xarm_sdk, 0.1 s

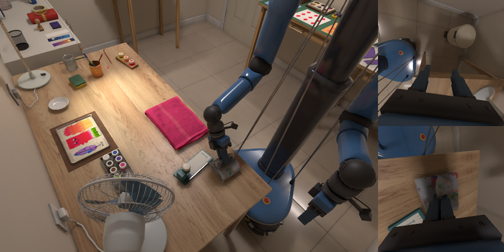R 393 -50 791, 0 52 -85, -2 85 52, 9. L 388 311 936, 20 1 -98, 98 0 20, 52. Base. Camera 876 264 1656, -42 -49 -76, -80 60 5
right.set_servo_cartesian([392.6, -49.6, 791.3, 148.4, 0.5, -178.9])
right.set_gripper_position(79)
left.set_servo_cartesian([387.6, 311.5, 936.2, 168.3, -0.3, 90.2])
left.set_gripper_position(469)
base.move(0.0, 0.0, 0.0)

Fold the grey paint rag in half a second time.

right.set_servo_cartesian([392.5, -51.9, 788.0, 147.7, 0.3, -178.9])
right.set_gripper_position(61)
left.set_servo_cartesian([387.5, 311.5, 936.1, 168.3, -0.3, 90.2])
base.move(0.0, 0.2, 0.0)
